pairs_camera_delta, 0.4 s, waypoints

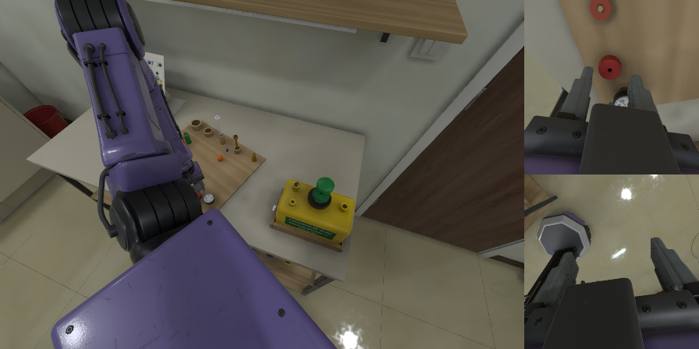R 652 364 93, 0 56 83, 67 62 -42, 94. L -249 57 790, 1 57 82, 87 -41 27, 47. Base. Head 48 56. Camera 746, 0 -56 -83

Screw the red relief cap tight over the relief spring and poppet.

R: position x=+1 y=+0 z=+0 | L: position x=-2 y=+17 z=+24 rotation rx=+0.2 ry=-0.8 rz=-0.9 | base forward=+0 left=+0 turn_left=+0.0
